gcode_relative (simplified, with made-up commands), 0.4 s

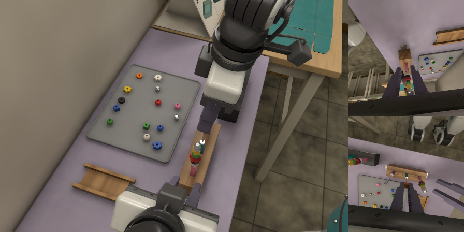R 376 -189 157, 12 0 -99, 1 100 0, 12. L 384 -72 111, -5 -70 -71, 100 -7 -1, 28. Base. Camera 355 151 605, 14 -59 -79, -96 -27 3

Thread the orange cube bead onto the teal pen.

T1 G91 G1 X-0.6 Y0.5 Z-46.3 A0.0 B0.0 C0.0 S0.0
